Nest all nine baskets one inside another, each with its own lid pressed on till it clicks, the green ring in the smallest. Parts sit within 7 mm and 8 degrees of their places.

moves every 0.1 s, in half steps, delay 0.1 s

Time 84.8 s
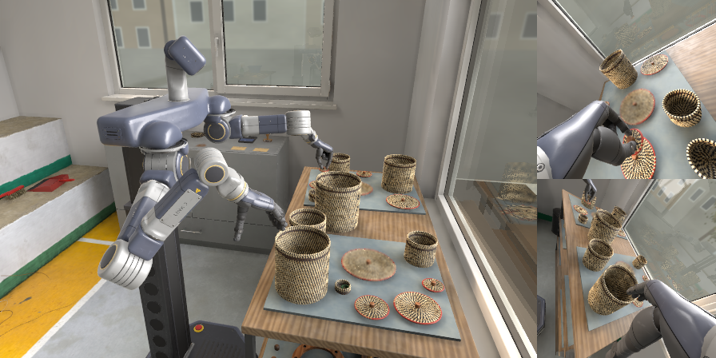C524 R492625449503600501585497553096t515488623i521606624m504606625r487607622l472604602e417629415 L564656647504600500402503483003t515468624i516444626m507456565r490457557l478458552e525586572

B502457501
B502468501
B501483501
hold
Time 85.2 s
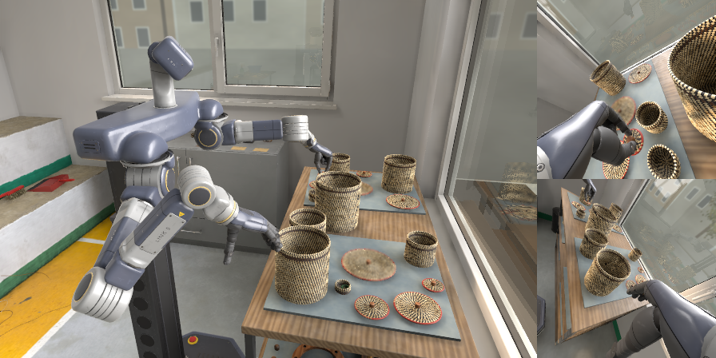C524 R489626431503600503585496553096t515488623i521606624m504606625r487607622l472604602e415629400 L561655630504600501402504483003t515468624i516444626m507456565r490457557l478458552e523586559

hold
hold
hold
hold
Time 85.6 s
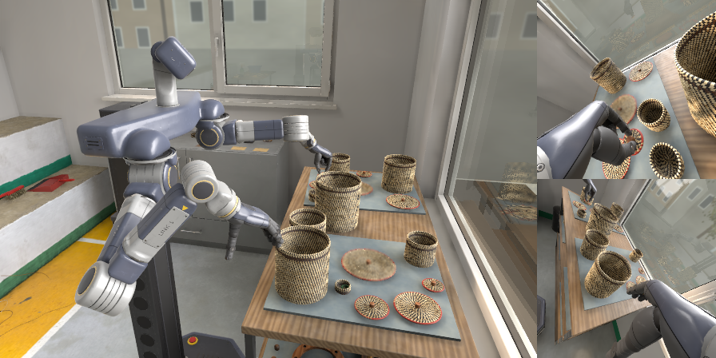C524 R490625435503600502585497553096t515488623i521606624m504606625r487607622l472604602e415629401 L561656633504600500402504483003t515468624i516444626m507456565r490457557l478458552e523586559

hold
hold
hold
hold
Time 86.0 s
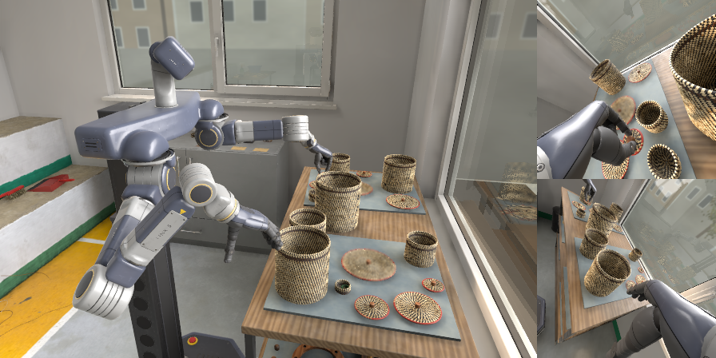C524 R489625433503600502585497553096t515488623i521606624m504606625r487607622l472604602e415629401 L561656632504600500402504483003t515468624i516444626m507456565r490457557l478458552e522586559

L497480485500508500500
L496456464500516500500
L496434448500522500500e489460467
L496422437500526500500e485452466
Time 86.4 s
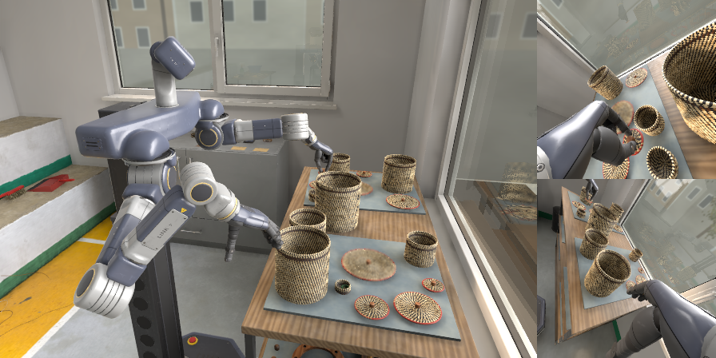C524 R490625434503600502585497553096t515488623i521606624m504606625r487607622l472604602e415629401 L561648625504600500400504493003t515468624i516444626m507456565r490457557l478458552e521581554

L496420431500530500500t500493498i501508497r500500501e481452459
L495428425500530500500t500491498i501509497m500499499r499500500e477458456
L496448413498530500500t501489497i502510496e475468449
L496468403498532501500t501488496i502511496m500499498r500499499l501500499e472478442
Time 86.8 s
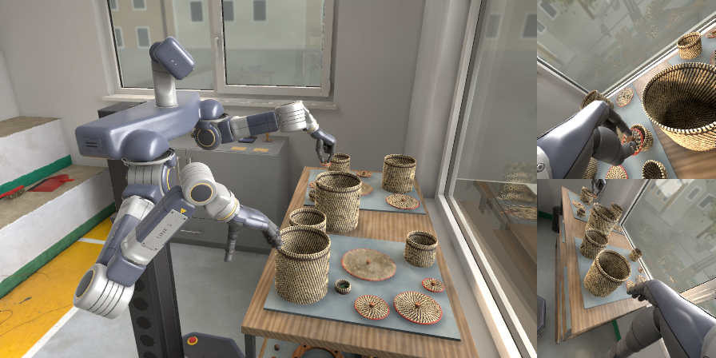C524 R489625434503600502585497553096t515488623i521606624m504606625r487607622l472604602e415629401 L560633608504600499401504515003t515467624i516444626m507455564r490458557l478458552e516572544

L495484396500532502500t502487496i502513496e469486437
L496496394500530500500t502488496i502511496r500499499l500500499e466492437
L496500394498530500500t502490497i502510496e463494438
L494500394498530501500t501494499i501507498e460494441
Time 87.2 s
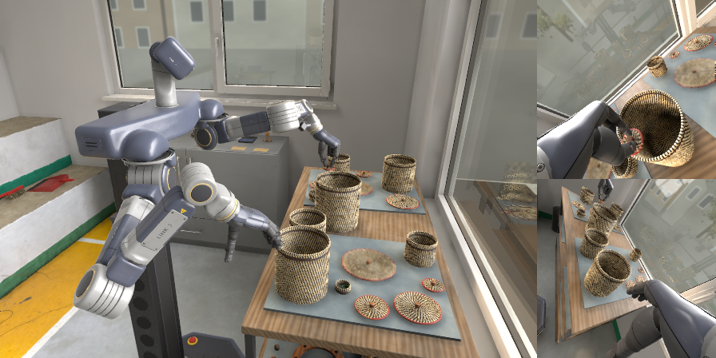C524 R489626433503600502585497553096t515488623i521606624m504606625r487607622l472604602e415629401 L560631585504600499408504538003t515467624i517444626m507455563r490457557l478458551e509569530

L494498396500530500500t501494498m500500501r500501500l501500501e457494445
L495498396500530500500r500501501e457498447
L495500396500530500500m500501502
L495500396498530500500e461530448
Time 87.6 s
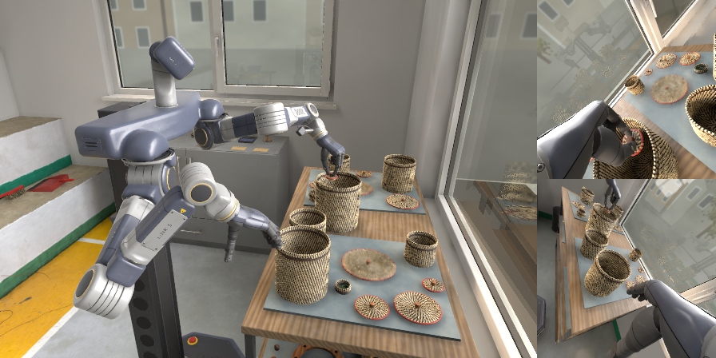C524 R489625433503600502585497553096t515488623i521606624m504606625r487607622l472604602e415629401 L559631561503600498419503558003t515468624i516444626m507455564r490458557l479458552e499569518

L495500396498530500500e461530454
L496502394500530502500t501492498
L496502394500530502500t501493499i501506498e464532463
L495504396498530500500l500501501
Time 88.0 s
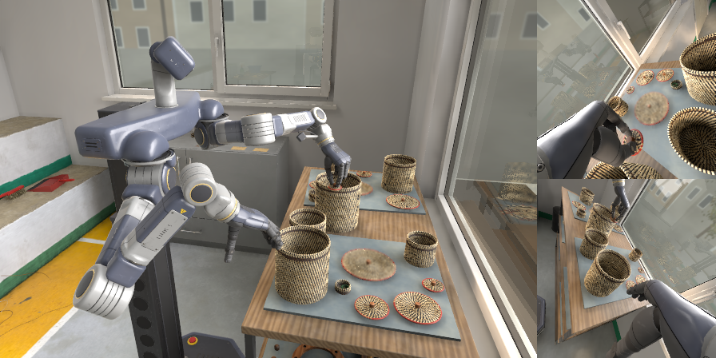C524 R489625433503600502585497553096t515488623i521606624m504606625r487607622l472604602e415629401 L558631538502600498434503575003t515468624i516444626m507456565r490458557l479458552e490576508

L495504396498530500500t501492498i501507497
L495504396498530500500t501493498e470506481
L495504398498530500500e471504483
L495502398498530500500i501507498e476506486
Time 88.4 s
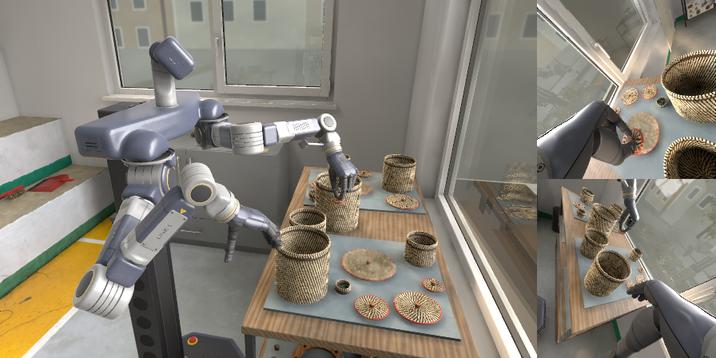C524 R489626433503600502585497553096t515488623i521606624m504606625r487607622l472604602e415629401 L558632514501600497453503588003t515468624i516444625m507456565r490458558l478459553e483578503

L494502396500530500500i501506498e482506490
L495504396500530500500e487506493
L495504396498530500500e499508498
L495506398498530500500t501492498i501508498e504514499
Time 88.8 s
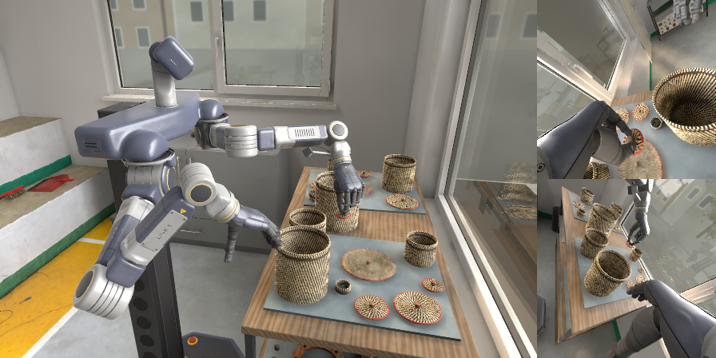C524 R489625433503600502585497553096t515488623i521606624m504606625r487607622l472604602e415629401 L557633490500600497475503597003t515468624i516444626m507456565r490458558l478459553e480580501

L496520404499530498500t501490497i501510497m500500499r500500499l500499499e510518502
L497540415499530498500t502489497i502511497
L498566446498528500500t502487496i502512495m500499498
L499592479498528500500t502486496i503514495r500499499l500500499
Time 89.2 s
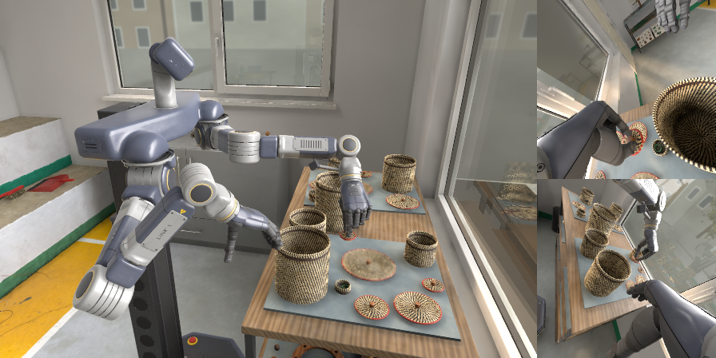C524 R489625433503600502585497553096t515488623i521606624m504606625r487607622l472604602e415629400 L556642472500600497497503600002t515467624i516444626m507456564r490458557l478459552e484586502

L500606500498530500500t502485495e541554520
L499602504498528500500
L499582504498522500500
L497560503498516500500i501515494
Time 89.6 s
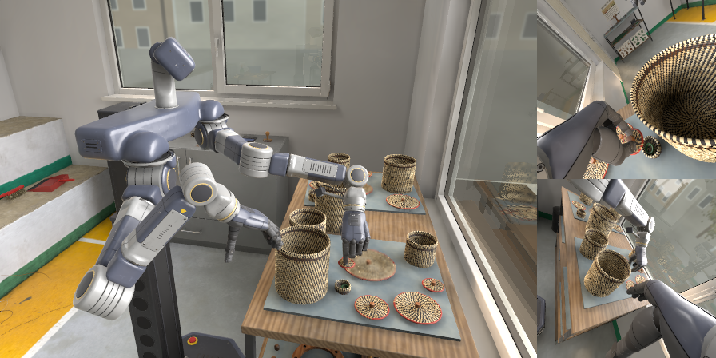C524 R490625433503600502585497553096t515488623i521606624m504606625r487607622l472604602e415629400 L556664472499600497518503598002t515466624i518444626m507455563r490457556l478459551e491598507

L497530503498510500500t502489496i501513495
L497508503t502493498i500508497
Lt501494499i500506498m500500501l501500500
Lr500501501l501500501
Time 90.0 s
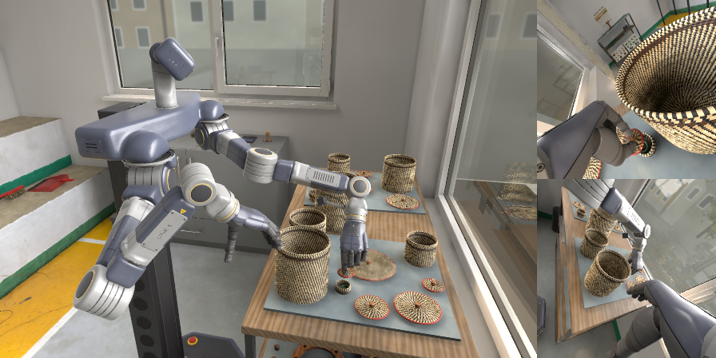C524 R489625433503600502585497553096t515488623i521606624m504606625r487607622l472604602e415629400 L556668472499600496522504597003t516468624i517444626m507455563r490457556l478459551e493600508

Lt501493498m500501502
hold
hold
hold
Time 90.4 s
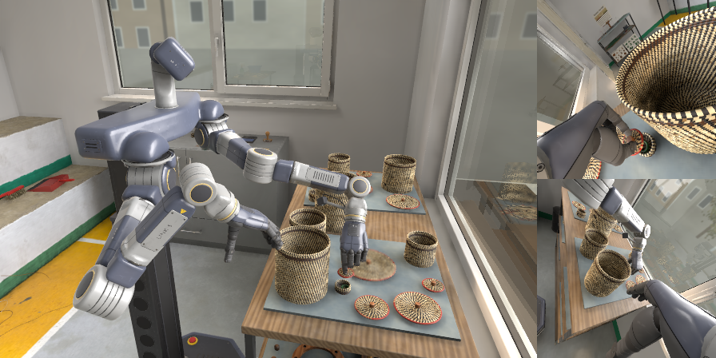C524 R489625433503600502585497553096t515488623i521606624m504606625r487607622l472604602e415629400 L556668472499600496522504597003t516468624i516444626m507456565r490458557l478459552e493600508

hold
L499498504
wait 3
L495518503
L491534502
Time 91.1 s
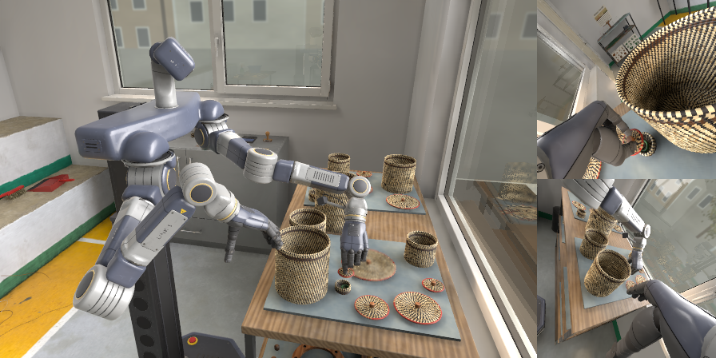C524 R489625433503600502585497553096t515488623i521606624m504606625r487607622l472604602e415629400 L556669472499600496522504597003t516468624i516444626m507456565r490458557l478459552e493601509

L491534502
L494524501
L498520501
L498516501
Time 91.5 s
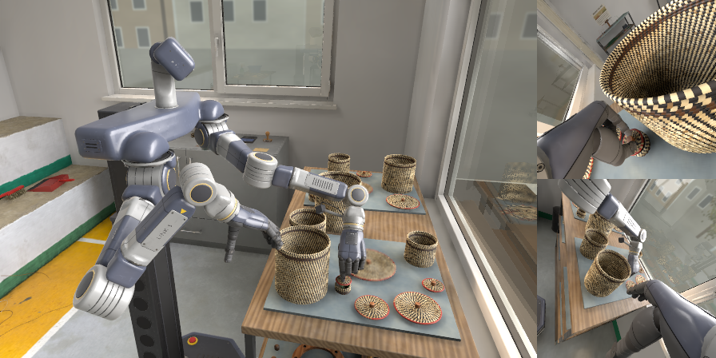C524 R489625433503600502585497553096t515488623i521606624m504606625r487607622l472604602e415629400 L555676471499600496522504597003t516468624i516444626m507456565r490458557l478459552e493605509

L497516503
L497516503
L499518504
L499524504t501492498i501508497
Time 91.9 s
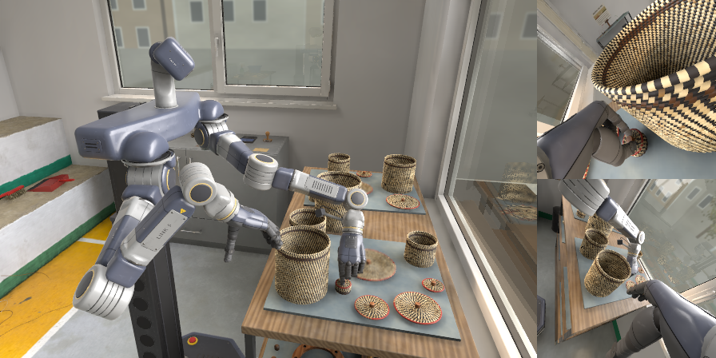C524 R489625433503600502585496553096t515488623i521606624m504606625r487607622l472604602e415629401 L555678471499600496522504597003t516467624i516444626m507456565r490458557l478459552e494606510

Lt501491498i502509497m500500499
L497524503502500500500t500490498i502512496r500499499
Lt500488497i502513495m500499498l500500499e501504504
L497524503t500487496i502515494
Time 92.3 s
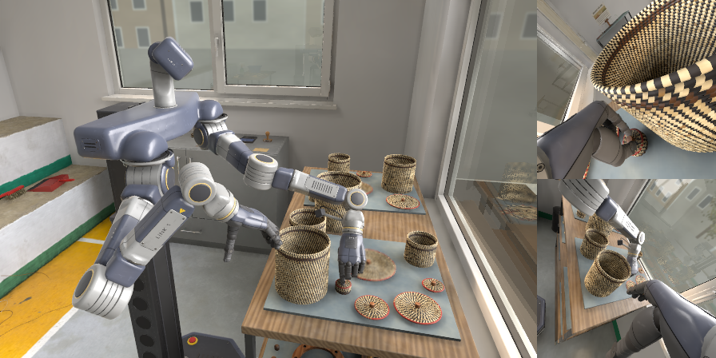C524 R489625433503600502585496553096t515488623i521606624m504606625r487607622l472604602e415629401 L555678471499600497522504598003t516468624i516444626m507456564r490457557l478459552e494606510

Lt501486496
hold
L499520506
L499498506500496500500l500499500
L499468504500492500500
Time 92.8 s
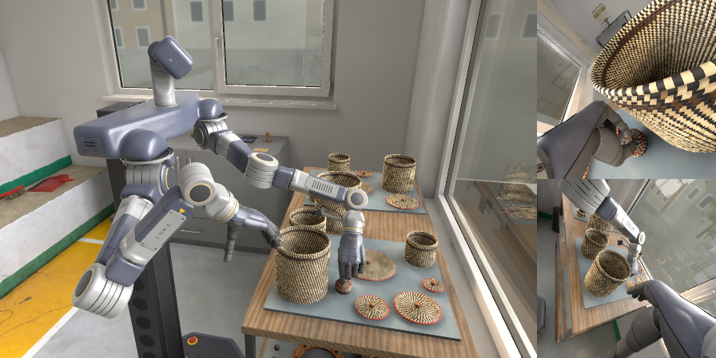C524 R489625433503600502585496553096t515488623i521606624m504606625r487607622l472604602e415629401 L555678471499600497522503598003t515468624i516445625m507455563r490457556l478459551e493606510

L498426501498490500500
L495394503498488500500t501490497i502510496r500500499e473440475
L493386504500486500500t501492498i502509497e480436479
L495388503500486500500t501490497i502510496e483442486
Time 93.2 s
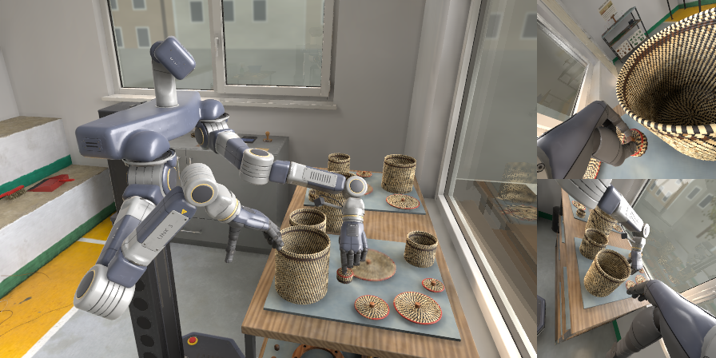C524 R489625433503600502585497553096t515488623i521606624m504606625r487607622l472604602e415629401 L555661471500600496513504599003t515468624i516445625m507455563r490457556l478458551e488594504

L500390502500486500500t501489497i502512496e479444491
L501390504500486500500t502487496i502513495e487446495
L500394516502486500500t502485496i502514495e486446499
L497402532500486500500t501490497i501510496
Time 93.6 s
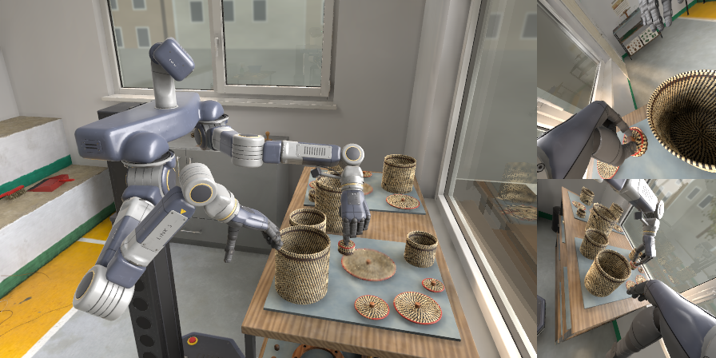C524 R490625433503600502585497553096t515488623i521606624m504606625r487607622l472604602e415629401 L555637472500600497502503600003t515468624i517445626m507455563r490457556l478458551e483582503

L495434565500486500500t501494499i500506498
L497466594500486500500t501493498i500508497m500500501r500500501l501501501
L498486606500486502500t501492498i501509497
L499492611500486502500t502489497i502510496l501500500
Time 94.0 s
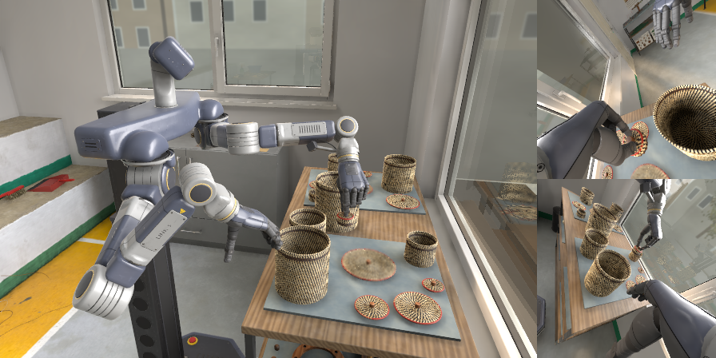C524 R489625433503600502585496553096t515488623i521606624m504606625r487607622l472604602e415629401 L555625487501600496491504600003t515468624i516444626m507455563r490457556l478458551e482577503

L498496613502486500500t502488497i502512496m500500499r499500499
L496496612502486500500t502487496i502513495e527494517
L496496612502486500500t502485496i502514495e534492522
L496496612500486500500e537494525
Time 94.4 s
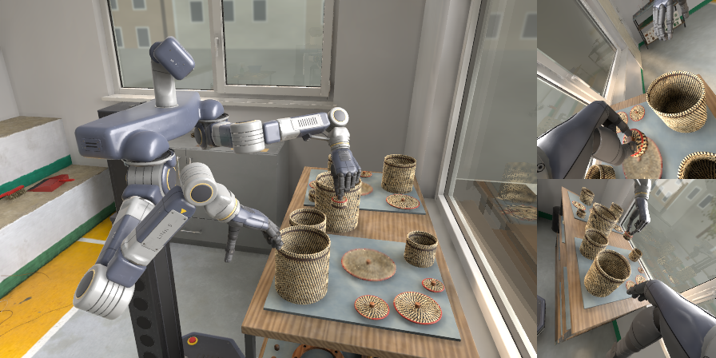C524 R489625433503600502585497553096t515488623i521606624m504606625r487607622l472604602e415629401 L555624511501600496480504598003t515468624i516445625m507455563r490457556l478458551e487576506

L496496612500486500500t502488496i502512495e542494530
L499496611502486500500t502490497i502511496e543484537
L499496611502486500500t501494498i501507498e543470545
L497496610500486502500i501506498m499500501r500500501e544468551
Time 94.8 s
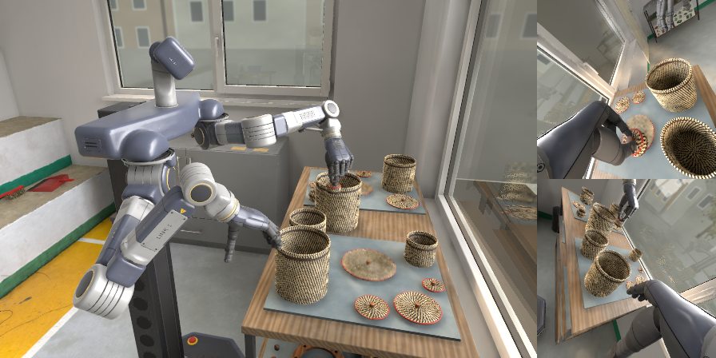C524 R489625433503600502585497553096t515488623i521606624m504606625r487607622l472604602e415629401 L555623535501600497469503595003t516468624i516445625m507455563r489457556l478458551e496572514

L494496612500486502500l500501501e547482554
L494496612502486500500m500501502e548496556
L497498610502486500500e549502561
L497500610500486500500e548502567
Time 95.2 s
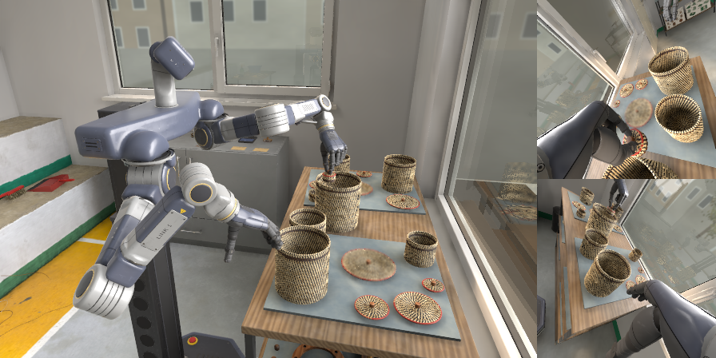C524 R489625433503600502585496553096t515488623i521606624m504606625r487607622l472604602e415629401 L554622559501600497459503591003t516468624i516444626m506455564r490457557l478459552e506569526

L499500611500486500500e546502574
L497500610500486500500e535482580
L496500612502486500500e529480585
L497500610502486499500r500501501l501500501e529496585
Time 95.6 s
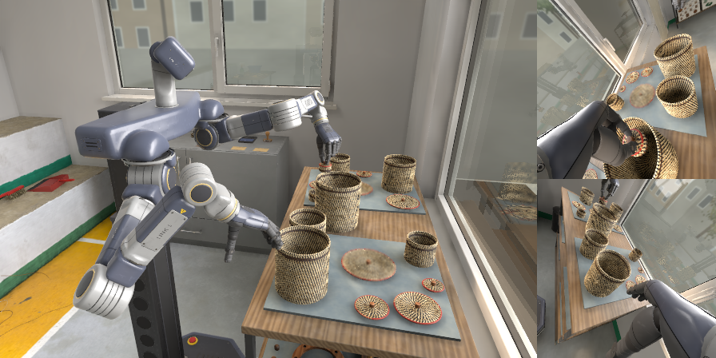C524 R490625433503600502585497553096t515488623i521606624m504606625r487607622l472604602e415629401 L554623583501600497450503586003t516468624i516444626m507456565r490457557l478459552e515567544

L497506608500486500500e528510584
L496518604500486500500e524518584
L497544592500484498500e520530572
L497570575502484499500e517540559
